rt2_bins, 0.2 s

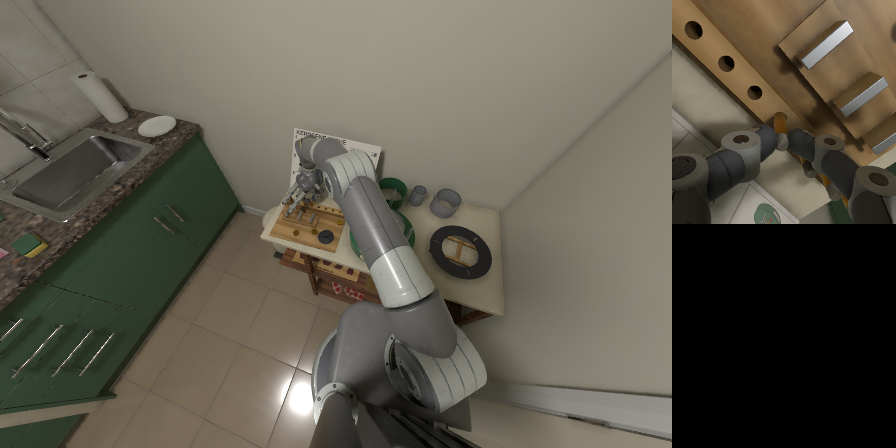R 631 442 887, -5 5 -100, -69 73 7, 6, tips 0 -17 175, 30 117 163, 0 12 177, -30 117 163. Base. Camera 8 173 1709, 53 12 -84, 23 -97 0

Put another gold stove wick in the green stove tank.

0 128 128 128 128 128 128 255 128 129 127 128 124 131 128 128 128 128 124 131 128 128 128
